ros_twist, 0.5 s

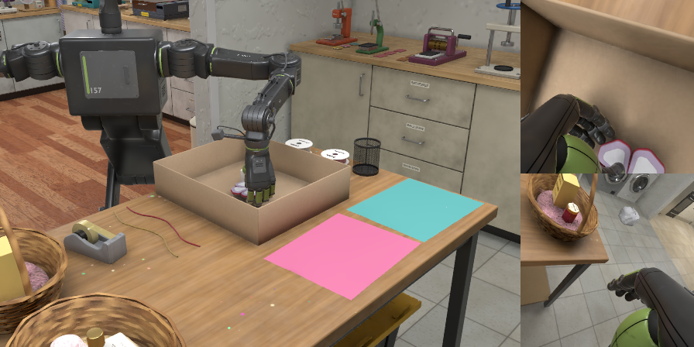R 398 -310 244, 0 0 -100, 100 0 0, 96, tips 15 -12 123, 21 106 124, 4 106 125, -13 107 122, -28 104 102. L 376 418 42, -59 -14 -79, -77 -19 61, 31, tips 15 -24 124, 21 -70 125, 4 -69 125, -13 -70 122, -28 -72 110. Camera 1760 454 699, -92 0 -40, 0 100 -1

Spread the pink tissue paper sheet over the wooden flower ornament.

right_twist: {linear: {x: 0.000, y: 0.000, z: 0.000}, angular: {x: 0.00, y: 0.00, z: 0.00}}
right_gripper: {position: 0.096}
right_thumb: {thumb_x: 0.000, thumb_y: 0.000, thumb_z: 0.000}
right_index: {index_x: 0.000, index_y: 0.000, index_z: 0.000}
right_middle: {middle_x: 0.000, middle_y: 0.000, middle_z: 0.000}
right_ring: {ring_x: 0.000, ring_y: 0.000, ring_z: 0.000}
right_little: {little_x: 0.000, little_y: 0.000, little_z: 0.000}
left_twist: {linear: {x: 0.060, y: 0.023, z: 0.131}, angular: {x: 0.08, y: -0.25, z: 0.05}}
left_gripper: {position: 0.045}
left_thumb: {thumb_x: 0.000, thumb_y: 0.015, thumb_z: 0.000}
left_index: {index_x: -0.001, index_y: -0.015, index_z: 0.000}
left_middle: {middle_x: 0.000, middle_y: -0.016, middle_z: 0.000}
left_ring: {ring_x: 0.000, ring_y: -0.016, ring_z: 0.000}
left_little: {little_x: 0.000, little_y: -0.016, little_z: 0.000}
